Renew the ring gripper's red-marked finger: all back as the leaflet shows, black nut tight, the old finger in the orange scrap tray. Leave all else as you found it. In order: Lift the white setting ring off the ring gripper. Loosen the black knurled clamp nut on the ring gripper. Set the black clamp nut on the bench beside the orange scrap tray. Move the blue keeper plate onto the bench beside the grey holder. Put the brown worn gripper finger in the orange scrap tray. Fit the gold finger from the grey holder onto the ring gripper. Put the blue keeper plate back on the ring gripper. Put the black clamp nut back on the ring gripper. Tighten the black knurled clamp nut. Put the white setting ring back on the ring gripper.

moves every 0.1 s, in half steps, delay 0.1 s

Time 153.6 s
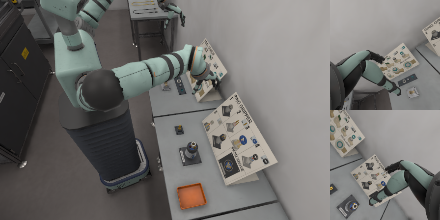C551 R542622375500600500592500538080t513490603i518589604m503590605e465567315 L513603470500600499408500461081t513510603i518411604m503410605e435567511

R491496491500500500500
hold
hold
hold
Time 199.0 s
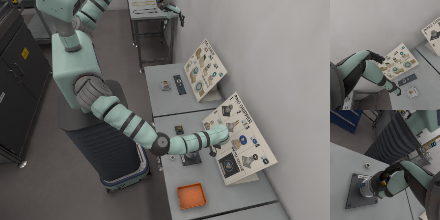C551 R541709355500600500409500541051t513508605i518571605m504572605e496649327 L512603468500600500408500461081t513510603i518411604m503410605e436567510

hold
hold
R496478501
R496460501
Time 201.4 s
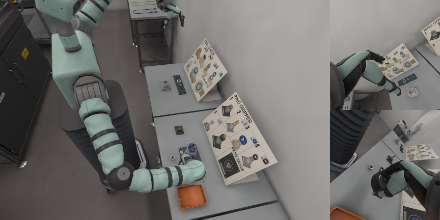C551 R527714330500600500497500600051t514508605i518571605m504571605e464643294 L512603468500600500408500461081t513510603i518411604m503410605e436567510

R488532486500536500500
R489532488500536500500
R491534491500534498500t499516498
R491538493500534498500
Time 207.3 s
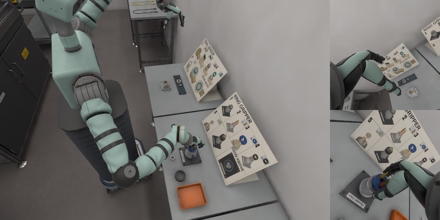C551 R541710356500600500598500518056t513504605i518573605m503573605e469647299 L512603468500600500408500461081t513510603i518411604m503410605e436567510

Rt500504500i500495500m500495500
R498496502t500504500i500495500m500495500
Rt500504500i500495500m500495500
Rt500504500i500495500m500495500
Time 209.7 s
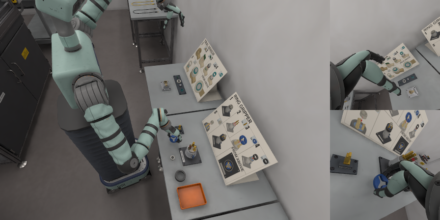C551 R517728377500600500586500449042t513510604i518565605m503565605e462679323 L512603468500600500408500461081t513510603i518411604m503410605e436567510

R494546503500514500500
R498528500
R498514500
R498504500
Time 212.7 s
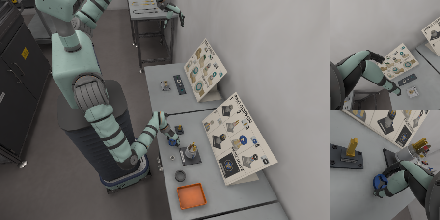C551 R516735377499600500583500444051t512507605i518571606m504570605e461681325 L512603468500600500408500461081t513510603i518411604m503410605e436567510

R498448500500506500500t500491500i500509500m500510500
R500430498500518500500t500492500i500507500m500509500e487518524
R505420497498528500500e481530548
R509418493498534498500e467544580
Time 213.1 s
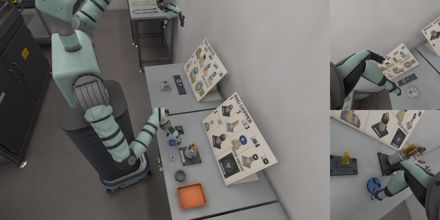C551 R517723377499600500577501436072t512497605i518582606m504582606e458685330 L512603468500600500408500461081t513510603i518411604m503410605e436567510

R514420486498536498500e459548607
R519428478498536500500e471538619
R524438473498536500500e495520612
R531444466496536499500e515502599
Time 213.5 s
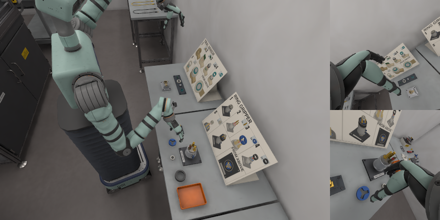C551 R521707373500600501558501418075t512496605i518583606m504583605e452693354 L512603468500600500408500461081t513510603i518411604m503410605e436567510

R538454459498538500500e531490581
R543466451498536500500e543484556
R546480448496534499500e548482531
R545490450496528497500
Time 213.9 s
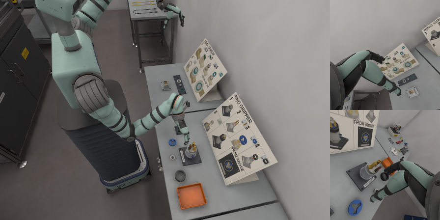C551 R530699363499600501533501406074t512496605i518583606m504583605e461689368 L512603469500600500408500461081t513510603i518411604m503410605e436567510

R536496459498522498500
R524500471498514498500
R512498484498506498500
hold
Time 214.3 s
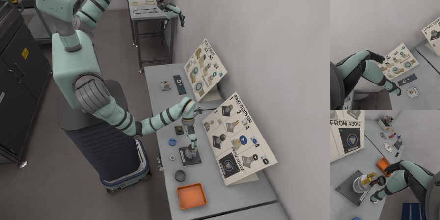C551 R537699355499600500519500402074t512496605i518583606m504583605e467687366 L512603468500600500408500461081t513510603i518411604m503410605e436567510

R500496500
hold
hold
R498498500500502500500
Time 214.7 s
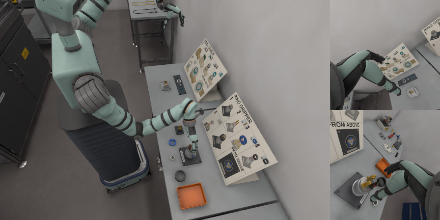C551 R538698355500600500519500402074t512496605i518583606m504583605e467687366 L512603468500600500408500461081t513510603i518411604m503410605e436567510

hold
R496496501500500500500t500499499i499501499m500495499
R496496501t501497499i498503499m500476494
Rt500495499i496505499m501458476
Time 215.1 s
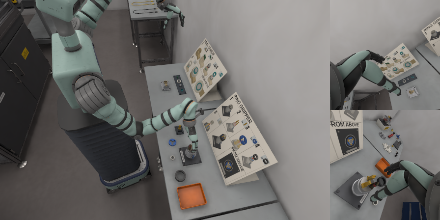C551 R538699355500600500518500402072t512495605i517583605m504576604e467687366 L512603468500600500408500461081t513510603i518411604m503410605e436567510

Rt500494499i496506499m501460462
hold
Rm501492481
Rm500498493
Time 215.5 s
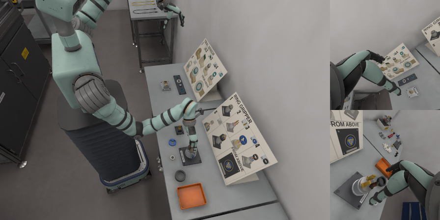C551 R538699355500600500518500402060t512490603i513588604m505537568e467687366 L512603468500600500408500461081t513510603i518411604m503410605e436567510

Rm500500495
hold
hold
hold
hold
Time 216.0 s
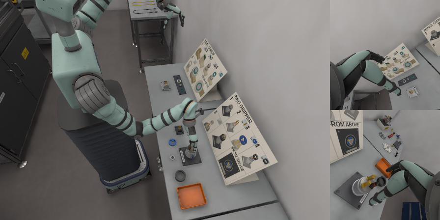C551 R538699355500600500518500402060t512489603i513588604m505537563e467687366 L512603468500600500408500461081t513510603i518411604m503410605e436567510

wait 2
R498510500t500509501i499495501
R498522498t500515501i499489501
R496526497500498500500t500515501i500488501
R496524499t500512500i500491499
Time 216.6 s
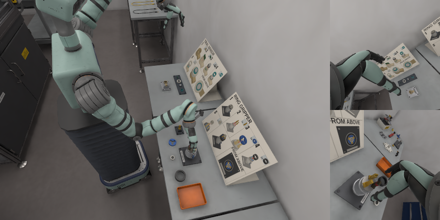C551 R538703355499600500519500402042t513502604i512577606m505537563e466688364 L512603468500600500408500461081t513510603i518411604m503410605e436567510

R498518500t500513500i500492499
R498512500t500514500i500490500
Rt500513500i500488500
Ri500488500
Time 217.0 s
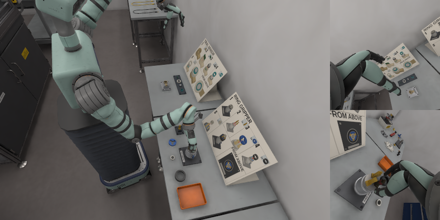C551 R538706355499600500519500402022t513516605i513566606m505537563e465688362 L512603468500600500408500461081t513510603i518411604m503410605e436567510

Rt500500499i500497500
Rt501506499i501492499m500500498
Rt500501500i500497500m501500500
Ri500496499m500500499
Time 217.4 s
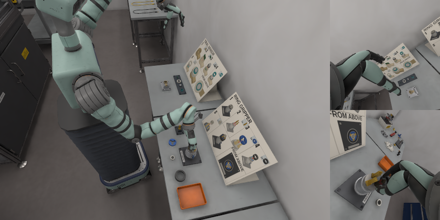C551 R538706355500600500519500402013t513521604i513558605m505537561e465688362 L512603468500600500408500461081t513510603i518411604m503410605e436567510

R498498500t500498500i499500500m500500501
Rt500503500i500496500
Ri500497500
Ri500496500
Rt500504500i500496500
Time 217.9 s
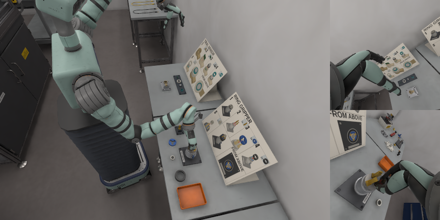C551 R538707355500600500519500402009t513523604i513555605m505537562e465688362 L512603468500600500408500461081t513510603i518411604m503410605e436567510

Ri500496500
Rt499503500i500496500
Rt500503500i501496500
Rt500503500i501496500
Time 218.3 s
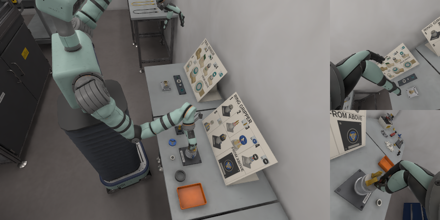C551 R538707355500600500519500402004t513527604i513550605m505537562e465688362 L512603468500600500408500461081t513510603i518411604m503410605e436567510

Rt500504500i500496500
Ri500496500
Rt500501499i500498499
Rt501503499i501497499m500500498
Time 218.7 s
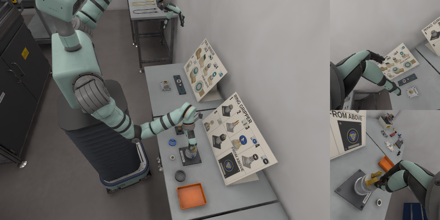C551 R538706355500600500519500402001t513528605i513548606m505537562e465688362 L512603468500600500408500461081t513510603i518411604m503410605e436567510

Rt501505499i501496499m500500497
hold
Rt500505499i500495499m500500497
hold
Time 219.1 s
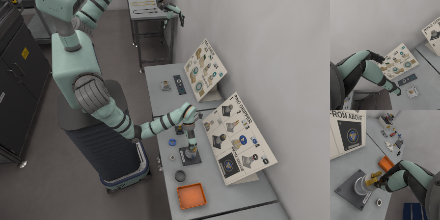C551 R538706355500600500519500402001t513529604i514548606m505537559e465688362 L512603468500600500408500461081t513510603i518411604m503410605e436567510

hold
R498482500
R498470498
R497468492503496496500
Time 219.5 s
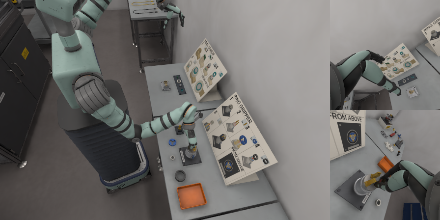C551 R538704354500600500519500402001t513529604i513547606m505537558e465688363 L512603468500600500408500461081t513510603i518411604m503410605e436567510

R499472480503490494500e500500470
R500486458505484491500e492504430
R502502440508478487500e478502396
R503514434510474485500
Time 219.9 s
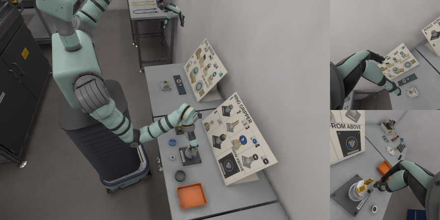C551 R539701346507600504531502405001t513529604i513547606m505537558e463689349 L512603469500600500408500461081t513510603i518411604m503410605e436567510

R503518434510472483500
R503520436510470483500
R502522442510470483500
R502522444513470482500
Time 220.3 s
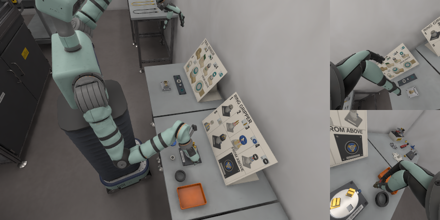C551 R540707332516598514551504414001t512529604i513547606m505537558e453683323 L512603468500600500408500461081t513510603i518411604m503410605e436567510

R502522442513470482500
R502526440511470481500e450454426
R502528440511472481500e458456442
R502528444510476483500e468466457
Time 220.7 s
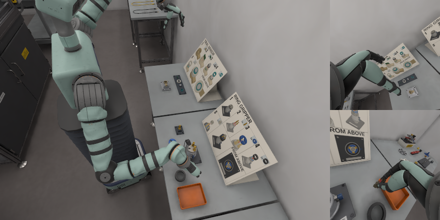C551 R542713320524593527570503428001t512529604i513547606m505537558e442673307 L512603468500600500408500461081t513510603i518411604m503410605e436567510

R501526452508480487500
R501522466505486491500
R500514482503492492500
R497506492
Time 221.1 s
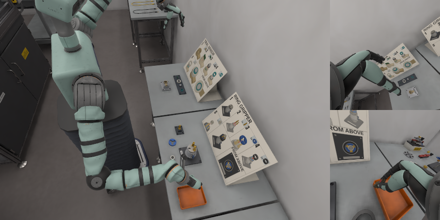C551 R542718312527590534578501437001t512529604i513547606m505537558e439669302 L512603468500600500408500461081t513510603i518411604m503410605e436567510

hold
hold
hold
R485508490
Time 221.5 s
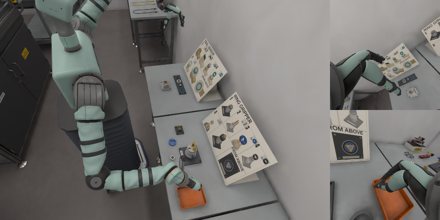C551 R542719312527590534578500437001t512529604i513547606m505537558e439669302 L512603468500600500408500461081t513510603i518411604m503410605e436567510

R473518478
R467526473
R467530475
R476530483
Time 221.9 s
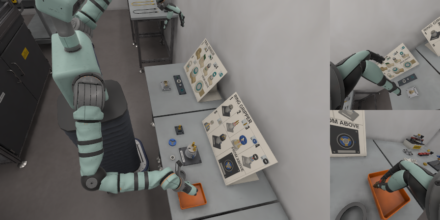C551 R536725307527590534578500437001t512529604i513547606m505537558e434669302 L512603468500600500408500461081t513510603i518411604m503410605e436567510

R487526492
R489520490
R486516486
R486518486
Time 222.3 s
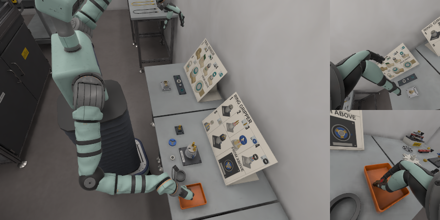C551 R534730304527590534578500437001t512529604i513547606m505537558e432669302 L512603468500600500408500461081t513510603i518411604m503410605e436567510

R488518488
R489516490
R493514495
hold
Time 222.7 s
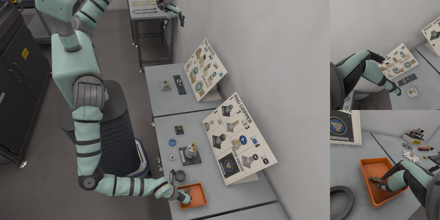C551 R532735301527590534578500437001t512529604i513547606m505537558e432670302 L512603468500600500408500461081t513510603i518411604m503410605e436567510

R498500502
hold
hold
Rt500503499i501496498
Rt500501500i500499500
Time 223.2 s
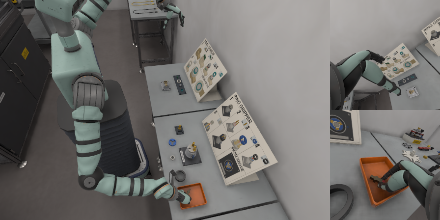C551 R532735301527590534578500437001t513529604i513548606m505537558e432670302 L512603468500600500408500461081t513510603i518411604m503410605e436567510

Rt500499500i500501500
R498498502i500501500
Rt500498500i500502500
Rt500497500i500503500
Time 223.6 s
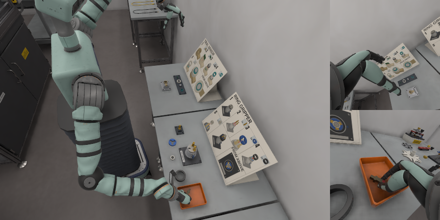C551 R532735301527590534578500437002t513528604i513549606m505537558e432670302 L512603468500600500408500461081t513510603i518411604m503410605e436567510

Rt500493500i499508500m500500501
Rt500490500i499511499m500500502
Rt499490500i499511499
Rt499492500i499508499m500500502
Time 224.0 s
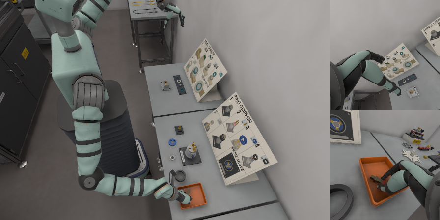C551 R532735301527590534578500437011t514522604i513555605m505537559e432670302 L512603468500600500408500461081t513510603i518411604m503410605e436567510

Rt499494500i500502500m500500502
Ri500498501
Rt499497501i500496501m500500502
Rt499500501i500500501
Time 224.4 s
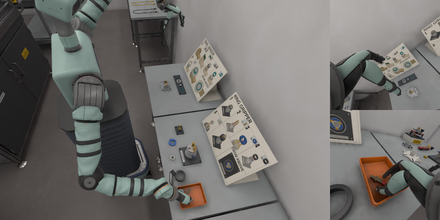C551 R532735301527590534578500437019t513517604i513560605m505537561e432670302 L512603468500600500408500461081t513510603i518411604m503410605e436567510

Rt500505501i500497500
R498496502t500503499i500496499
R498480502t500510498i501490498m500500499
R500460502t500503500i500500499m500500501
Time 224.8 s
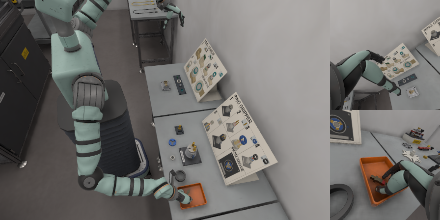C551 R532733301527590534578500437013t513520604i513555605m505537562e432669302 L512603468500600500408500461081t513510603i518411604m503410605e436567510

R499444506498496500500i500503500m500500501
R498432516496492501500m500500501
R496424542494486501500
R495424564492482501500
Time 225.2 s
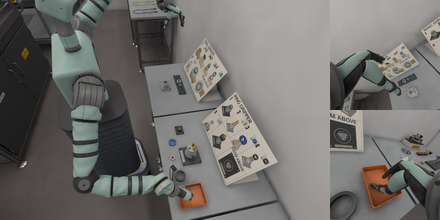C551 R532720306525591532581499442013t513521605i513558605m505537563e429664298 L512603468500600500408500461081t513510603i518411604m503410605e436567510

R495434578490480503500
R496442586489480505500e517484490
R497450594490478503500e527488494
R496458598490476503500
